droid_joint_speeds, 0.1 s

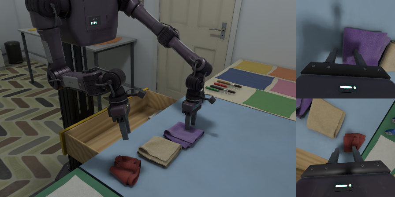R joints -1 -4 8 108 -33 -93 -9, 481 -220 912, 25 0 -97, 54 -83 14, 42. L joints 52 18 -61 48 -68 -31 105, 567 132 809, 5 -10 -99, 4 -99 10, 53. Torso joints 830. Base. Camera 984 -766 1425, -53 72 -45, 80 60 2

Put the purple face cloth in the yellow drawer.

[0.01, 0.00, 0.00, -0.01, 0.00, 0.00, 0.00, 0.62, 0.00, -0.10, -0.02, -0.19, 0.06, 0.03, -0.08, 0.58, 0.000, 0.000, 0.000, 0.00]
